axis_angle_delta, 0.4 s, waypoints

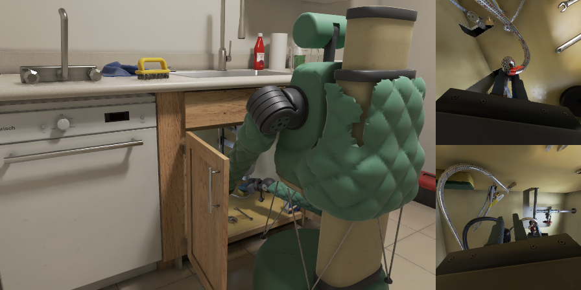R 723 -130 119, 91 24 -32, -32 93 -20, 20. L 920 57 180, 0 -30 -95, -79 59 -19, 15. Base. Camera -733 950 906, 82 -51 -28, -53 -85 1

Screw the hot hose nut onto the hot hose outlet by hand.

right position: 0.0 0.0 0.0
left position: -0.6 1.3 1.0; rotation: -0.35 -0.31 -0.89 30.8; gripper: 0.0
base: 0.0 0.0 0.0
